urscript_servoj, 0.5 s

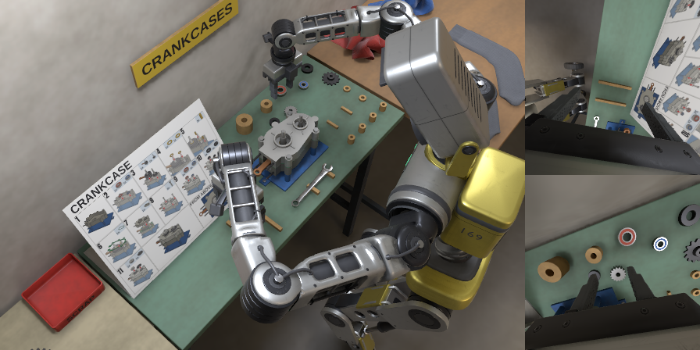R joints 93 34 -100 71 96 -83 53, 549 -220 86, 0 0 -100, -30 -96 0, 52. L joints 122 56 -112 110 108 -88 130, 407 247 192, 0 0 -100, 98 -19 0, 110. Torso joints 381. Base. Camera 40 769 1282, 28 -48 -83, -87 -50 0
servoj([1.6309, 0.6007, -1.7461, 1.2426, 1.6683, -1.4527, 0.9318]) # right
rq_move(135) # right
servoj([2.1207, 0.9746, -1.9604, 1.9251, 1.8767, -1.5380, 2.2632]) # left
rq_move(0) # left
set_torso([0.381])
set_base([0.000, 0.000, 0.0000])

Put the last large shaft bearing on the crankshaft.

servoj([1.5269, 0.5575, -1.7323, 0.9432, 1.6483, -1.4016, 0.5781]) # right
set_base([0.000, 0.000, 0.0001])
